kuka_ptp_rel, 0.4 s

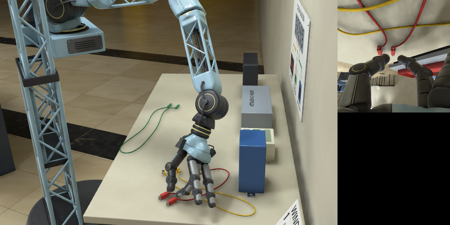R joints 49 76 -33 77 -2 39 17, 190 -762 828, -54 -16 -83, 25 -97 2, 18, tips 0 -22 176, 30 125 157, 0 20 178, -30 125 157. Torso joints 652. Base. Camera -224 -1783 1579, 33 85 -41, 92 -39 -5

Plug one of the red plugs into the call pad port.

PTP_REL {A1 0.43, A2 2.04, A3 0.24, A4 -1.29, A5 0.28, A6 -0.65, A7 0.55}
GRIP(18.7)
